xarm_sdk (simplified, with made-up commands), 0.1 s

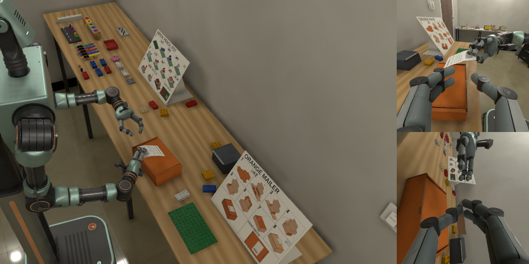R 439 -12 933, 53 85 -6, 19 -5 98, 0, tips 0 -6 145, 12 6 146, -12 8 147. L 441 117 944, 25 -93 -28, -96 -26 0, 29, tips 0 24 145, 12 -22 147, -12 -23 147. Base. Camera 209 -1132 2158, 30 66 -69, 93 -35 6
right.set_servo_cartesian([439.3, -12.0, 932.8, 93.5, -10.5, 147.3])
right.set_gripper_position(0)
right.move_thumb(0.0, -6.4, 144.8)
right.move_index(11.5, 6.0, 146.1)
right.move_middle(-11.5, 7.5, 146.7)
left.set_servo_cartesian([441.4, 117.1, 944.4, -179.5, -74.0, -75.2])
left.set_gripper_position(197)
left.move_thumb(0.0, 23.7, 145.3)
left.move_index(11.5, -22.5, 146.6)
left.move_middle(-11.5, -22.7, 146.5)
base.move(0.0, 0.0, 0.0)

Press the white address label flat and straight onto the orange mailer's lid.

right.set_servo_cartesian([458.8, -7.1, 917.1, 93.1, -11.0, 147.3])
right.move_thumb(0.0, 1.6, 141.0)
right.move_index(11.5, -0.8, 143.1)
right.move_middle(-11.5, 2.3, 144.5)
left.set_servo_cartesian([462.7, 97.9, 939.4, -179.5, -73.9, -75.2])
left.set_gripper_position(199)
left.move_thumb(0.0, 23.7, 144.8)
left.move_index(11.5, -23.1, 146.2)
left.move_middle(-11.5, -23.0, 146.2)
